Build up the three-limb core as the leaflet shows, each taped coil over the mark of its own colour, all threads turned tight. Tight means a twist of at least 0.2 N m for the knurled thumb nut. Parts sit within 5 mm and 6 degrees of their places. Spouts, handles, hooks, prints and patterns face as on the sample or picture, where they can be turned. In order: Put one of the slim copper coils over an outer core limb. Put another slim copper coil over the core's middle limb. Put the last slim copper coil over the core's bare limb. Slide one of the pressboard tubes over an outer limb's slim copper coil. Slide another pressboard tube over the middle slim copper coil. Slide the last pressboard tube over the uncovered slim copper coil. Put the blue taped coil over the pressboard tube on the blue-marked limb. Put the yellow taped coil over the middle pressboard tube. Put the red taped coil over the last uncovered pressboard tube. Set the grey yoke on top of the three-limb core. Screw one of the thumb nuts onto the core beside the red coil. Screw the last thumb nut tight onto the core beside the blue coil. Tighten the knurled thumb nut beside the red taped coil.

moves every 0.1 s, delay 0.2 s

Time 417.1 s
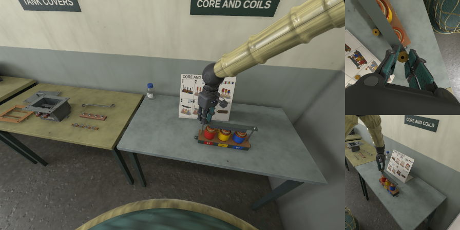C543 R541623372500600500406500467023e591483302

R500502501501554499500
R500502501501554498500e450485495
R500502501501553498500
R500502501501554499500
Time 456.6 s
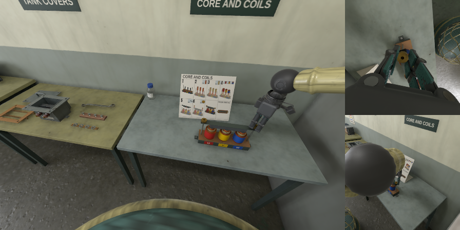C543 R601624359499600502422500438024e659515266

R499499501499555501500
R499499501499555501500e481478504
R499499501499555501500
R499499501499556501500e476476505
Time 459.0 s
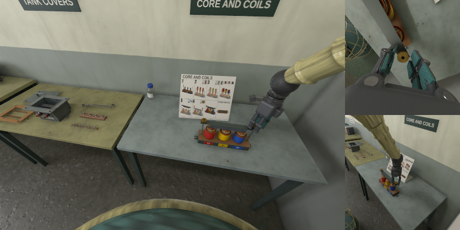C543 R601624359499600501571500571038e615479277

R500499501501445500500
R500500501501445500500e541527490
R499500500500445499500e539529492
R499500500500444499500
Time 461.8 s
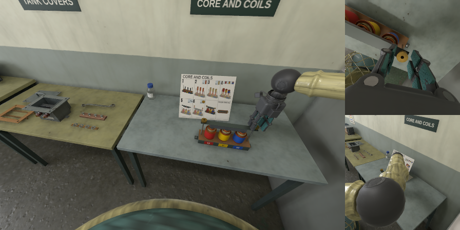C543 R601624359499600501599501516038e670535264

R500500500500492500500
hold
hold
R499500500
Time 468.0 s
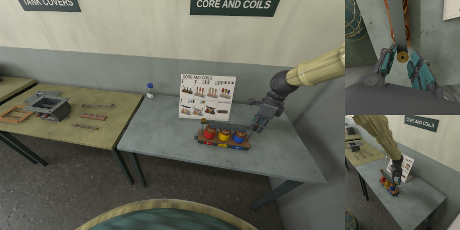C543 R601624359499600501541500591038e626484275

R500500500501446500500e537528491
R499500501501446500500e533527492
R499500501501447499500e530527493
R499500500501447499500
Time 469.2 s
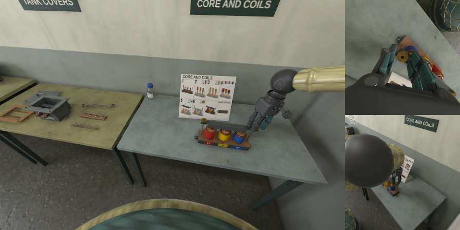C543 R601624360499600501405499468038e657514267

R500500500501447499500
R499500499501447499500e510517498
R499499499501446500500
R500501499500447500500e508515498
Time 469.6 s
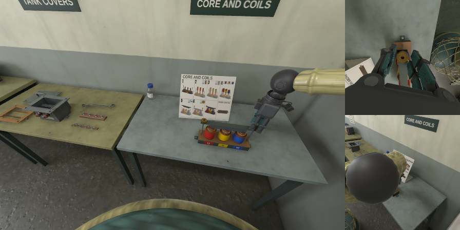C543 R601625359499600501457500410038e662521266

R501500500500448499500
R499500500501448499500e506513500
R499499500501448500500
R500500500500449500500e506512499
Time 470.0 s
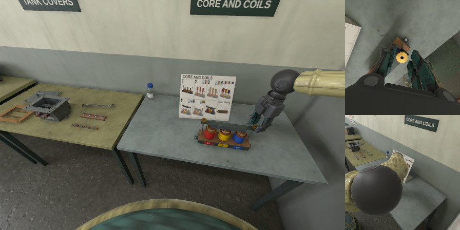C543 R601624359499600501534501406038e666527265

R501500500500449500500
R500500500501449500500
R500499500501449500500e505510499
R500499500501449499500
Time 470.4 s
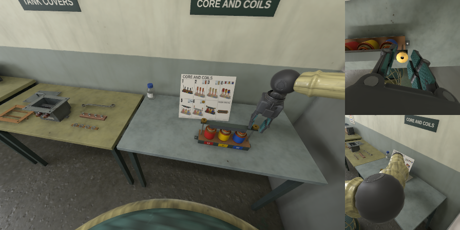C543 R601624359499600500590501457038e668533265

R500500501501448499500e504510500
R499500500500460499500
R499500500500481500500
R499499500500495500500
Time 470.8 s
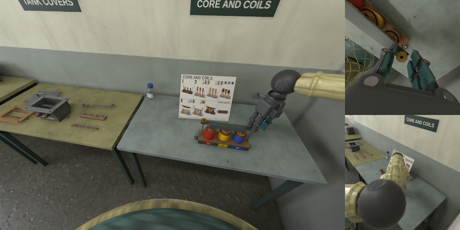C543 R601625359499600501595501531038e670537264

hold
hold
R500500500500522500482
R499500500500544501500e498494499
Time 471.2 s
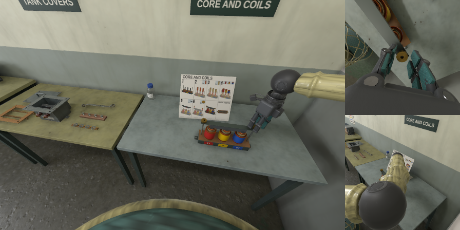C543 R601625359499600501588501548038e670537265

R499499500500552501500
R500500500499552500500e497492500
R500500500499553500500
R500500500499553500500e496491501
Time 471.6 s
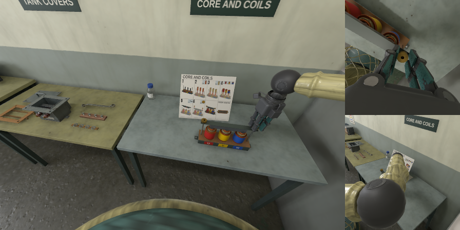C543 R601625359498600501600502499025e670535264

R500500500499553500492
R500500500499553500500
R500500500499552500500e495489501
R500500500499553501500
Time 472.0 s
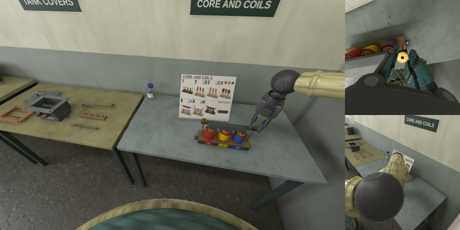C543 R601625359499600501569502428025e668531265

R500500500499553501500
R499500500499553500500e492486502
R499500500499552500500
R499500500499552501504e491485502
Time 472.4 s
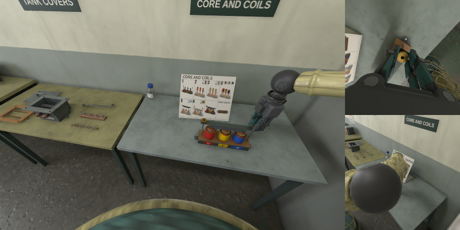C543 R601625359498600501498501400024e665525265

R499500500499553501500e490484503
R499500501498553501500
R499500501498552501500e488484504
R499500501499553501500
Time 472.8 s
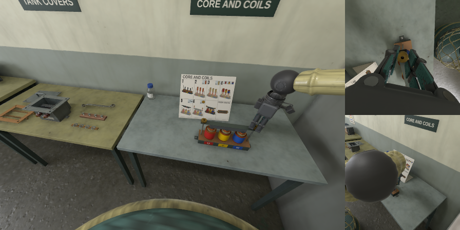C543 R601625359499600502422501438024e660517266

R499500501499553501500e487482503
R499500501499553501500
R499500501499552501500e484480504
R499500501500552501500
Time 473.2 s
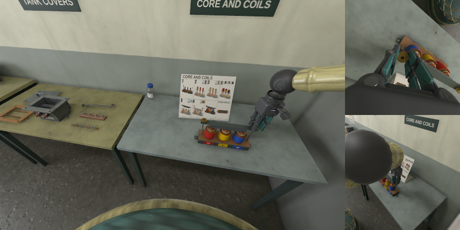C543 R601624360499600501400499502024e655510268

R500501501500553501500e480478505
R500501501500553501500
R500501501499553501500e474477506
R500501501499552500500e472477507
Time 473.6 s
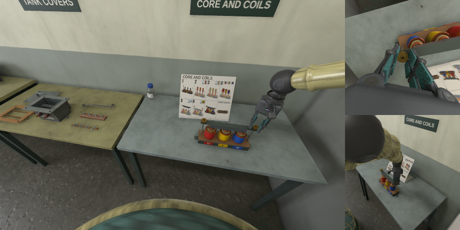C543 R601625360499600501438499578024e644498270

R499501500499552500500
R499501500499553500500e464474511
R499501500499552500500
R500501500499552500500e460478513
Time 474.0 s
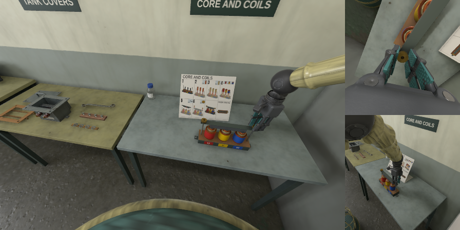C543 R601624360498600501502499600024e634490272

R499502500498552500500
R499502499498549500500e461483513
R499502500499531500500
hold
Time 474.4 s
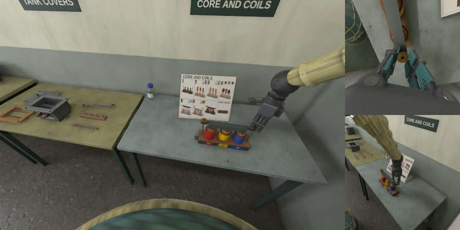C543 R602624360499600501578500563024e614478278

R500501499499501500500
hold
hold
R500501500500477500514
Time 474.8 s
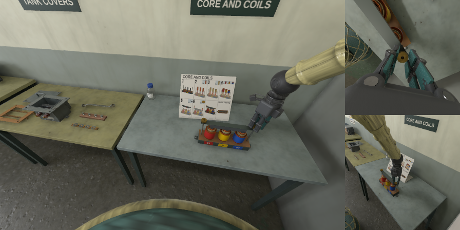C543 R602624359499600501588500547024e611477278

R500501500500454500500e538518491
R500501500500445500500e547524489
R500500501500445500500e545525489
R499499501501445500500e541526489
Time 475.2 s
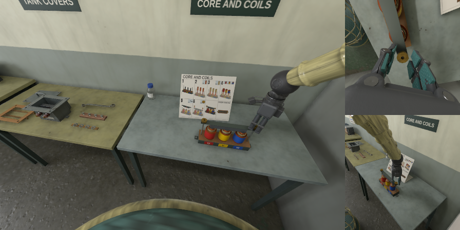C543 R602625359499600501561500579038e619481277

R499499501501446500500e538527490
R500500500501446499500e535528491
R500500500501446499500
R499500500500446500500e529527493
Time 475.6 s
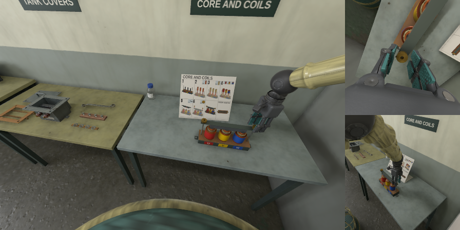C543 R601625360499600501484499599038e636492272

R499499500500445500500e528528494
R500500500501446500500
R499500500501446500500e520524496
R498500500501446499500e519524497
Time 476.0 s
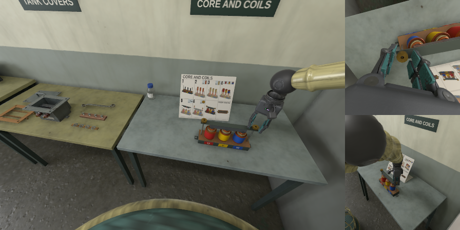C543 R601625360499600500417499556038e649504269

R499500500501445499500
R500500500500446500500e515521497
R499500500500446500500
R499500499501446500500e513519497
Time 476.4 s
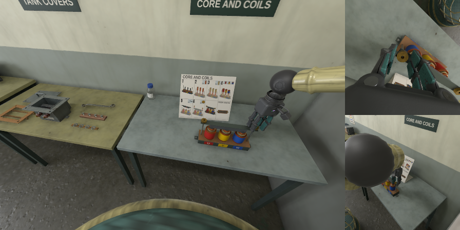C543 R601625360499600501403499478038e657513267

R499499499501445499500
R500500499501447499500e510517498
R500500500501448500500
R500500499500448500500e509516498
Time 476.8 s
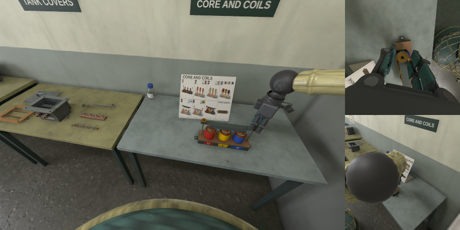C543 R601625359499600501449500414038e662521266

R500499500500448499500
R500500500501448499500e506513499
R499500500501448500500
R500500499500449500500e506513499
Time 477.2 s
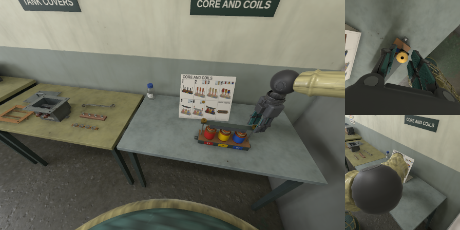C543 R601625359499600501524501403038e666527265

R500500500500448500500
R500500500501448500500
R500500500501448499500e505510499
R500500500501460499500
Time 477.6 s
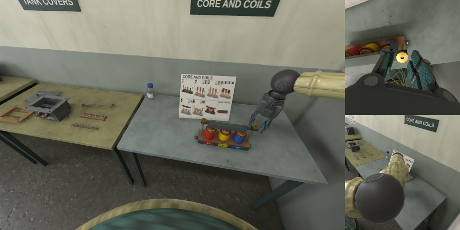C543 R601625359498600500585502447038e668532265

R500500500500480500500
hold
hold
hold
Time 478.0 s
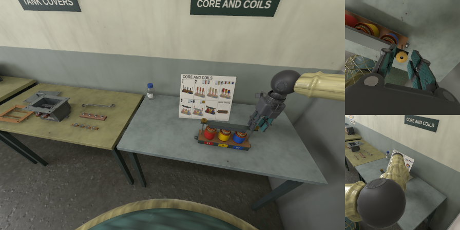C543 R601625359499600501600501491038e670535264

R499500500500522500481
R498499500500543500500e497493501
R498499500499552500500
R500499500499552500500
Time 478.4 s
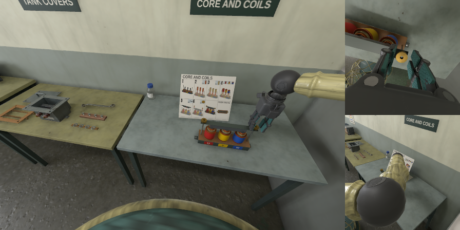C543 R601625359499600501595501470034e669534265

R499499500500552501500e495490500
R499499500499552501500
R499499500499552501490e495490501
R499499500499552500500
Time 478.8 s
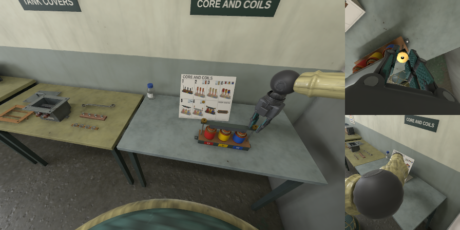C543 R601625359499600501547501412026e667530265

R499499500499552501500e493488502
R499499501499552501500
R499499501499552501500e492487502
R499499501499554501500
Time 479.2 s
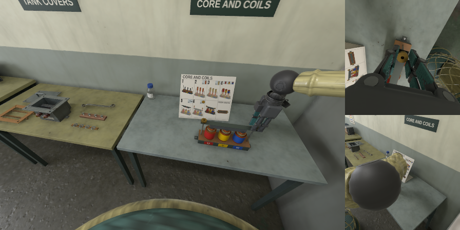C543 R601625359499600501472501404026e664525266

R499499501499555501500e491485502
R499500501499554502500
R499500501499554502500e488484503
R499500502499555502500
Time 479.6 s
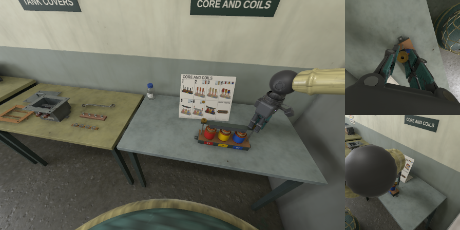C543 R601625359500600501411501454026e660518266

R499500502499555502500e486482503
R499500502499555502500
R499500501500556502500e483480503
R499500501500557501500
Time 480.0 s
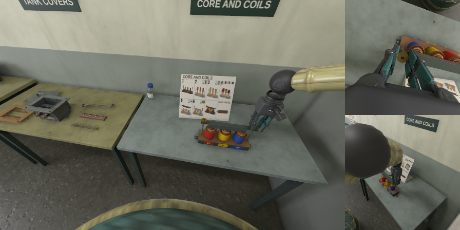C543 R601625360500600501405500531026e654509268

R499500500500491500500e502503500
hold
hold
R500500501500494500494
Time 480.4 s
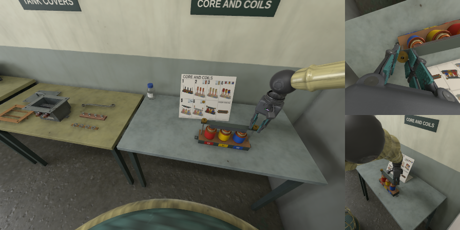C543 R602625359500600500420500560024e649502269

R499500501500498500500
R499500501500500500500
R500500501500513500500
R500499501500527500500e489488503
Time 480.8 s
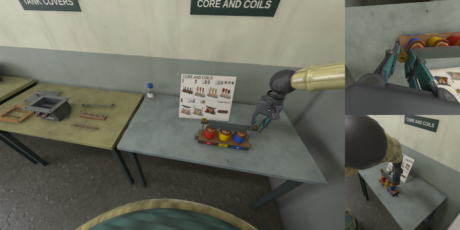C543 R601625359500600500414500552023e650505269

R500499501500535500500
R500499502500537500500e483483504
R500499501500537500500
R500499501500538499500e480482505
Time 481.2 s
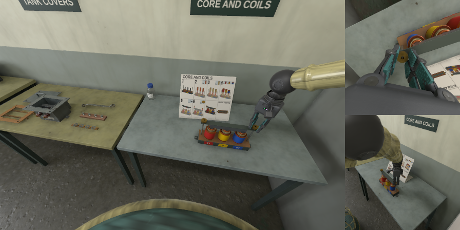C543 R601625359499600500439499579024e646501270

R500500501500538499504
R500500501500536500500
R500500501500525500500
R500500501500513500490e493495502
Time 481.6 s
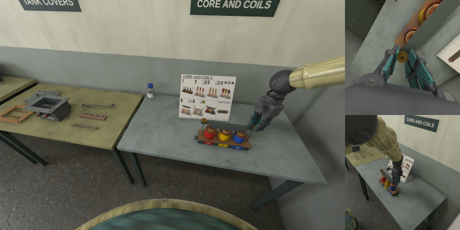C543 R601625360499600500484500599025e639494272

hold
hold
hold
hold
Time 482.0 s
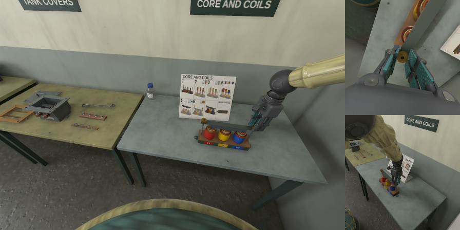C543 R601625359499600500497500600025e636492272

R500500501500504500522
hold
hold
R500498501
hold
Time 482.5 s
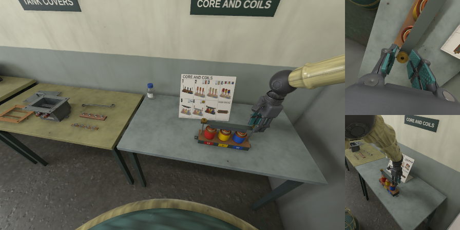C543 R601625360499600500498500600048e636491272

hold
R500495500
R499487500
R491481501500497499500e498495493
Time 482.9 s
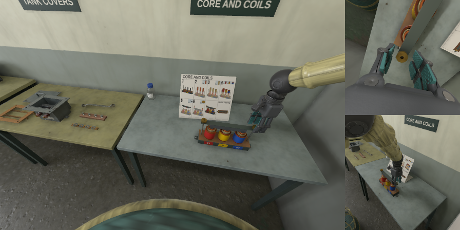C543 R601624360499600500500500600047e635491272

R478479504500491499500
R467483506500486500500
R459489508500483500500e488497514
R455495508500482500500e487500520
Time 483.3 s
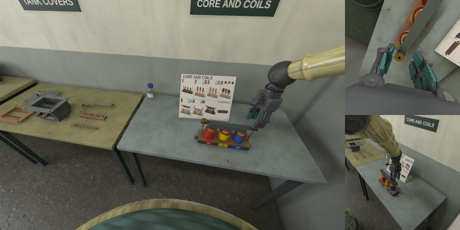C543 R593616361500600500489500599047e632488271

R454498508500481500500e486501523
R454499508500481501500e485502524
R454501508500481501500e484503525
R454503508500482501500e483505526
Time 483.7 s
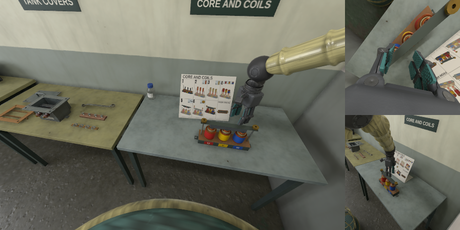C543 R576614364501600500465500594047e628488278

R454505509500482500500e482506527
R455507509500481500500e481507528
R455509508500481501500e480509529
R461512507500484501500e482509526
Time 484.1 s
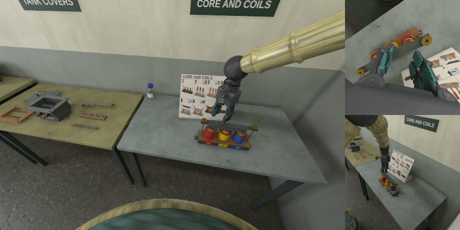C543 R556616368501600500441501580047e619489290

R471515506500488501500e485509522
R483515503501493501500e491508516
R493512501e496506509
R499508500
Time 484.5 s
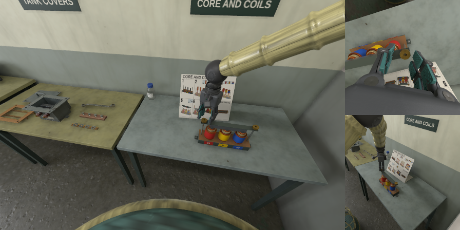C543 R542621371500600500425500566047e611493301

R501503500500500500500
hold
hold
hold
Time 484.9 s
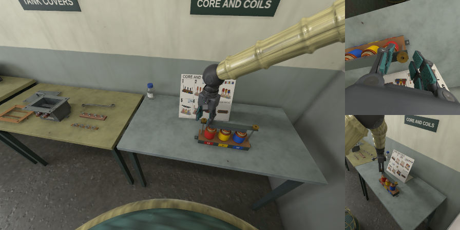C543 R541624371500600500424500565047e610494304

hold
R499500500500478500491e513511503
R499500501500457500500
R501501501500449500500e527526506
R500500501500448500500
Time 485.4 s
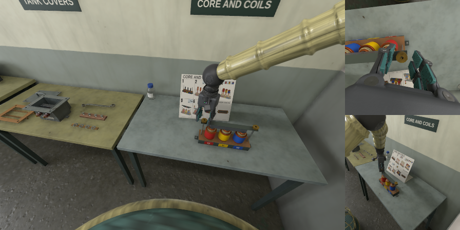C543 R541624371500600500412500547038e612496305

R499499501500447500500e522525506
R499499501500448500500
R499500500500448500500e518523505
R499500499500448500500
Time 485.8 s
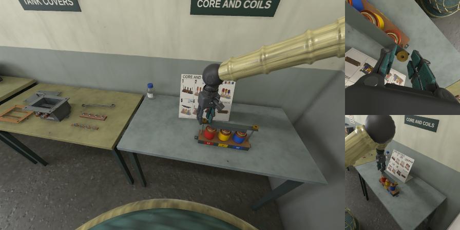C543 R541624372500600500408500462038e624509307

R500500499500448500500e516522503
R500500499500447500500
R500500499500447500500e513520503
R500500499500448500500e512520503
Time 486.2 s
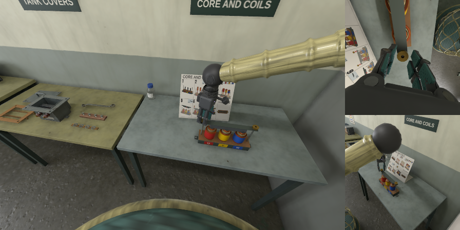C543 R541624372500600500452500412038e629516308

R500500499500448500500e511519503
R500500499500448500500
R500500499500448500500e508516502
R500500500500451500500
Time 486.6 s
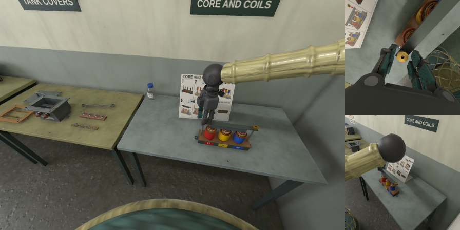C543 R541624371500600500537500407038e635526310

R501500500500469500500e506511501
hold
hold
R499500500500500500500
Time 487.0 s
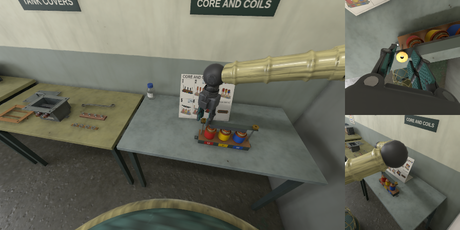C543 R541624371500600500575500434038e638530310

hold
R500500500
R500500500500504500481
R499500500500522500500
R499500500500542500500e493487499
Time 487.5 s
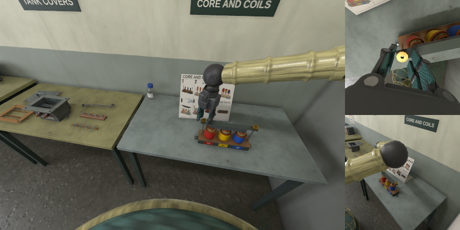C543 R541624371500600500575500434038e638530310

R499500500500552499500e491485499
R499500500500555499500
R499500501500555500493e489482498
R499500501500552500504
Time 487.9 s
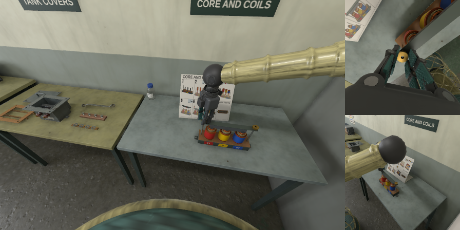C543 R541624371500600500524500403024e635525310

R499500501500540500500e491487499
R499500501500527500500
R499500501500520500500
R499500501500518500500e495494499
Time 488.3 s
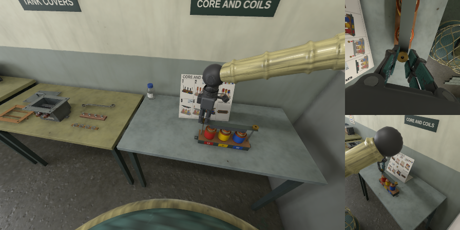C543 R541624371500600500456500410024e630518309

R499500501500519500500
R499500501500519500500
R499500502500519500500e496494500
R499500502500519500500
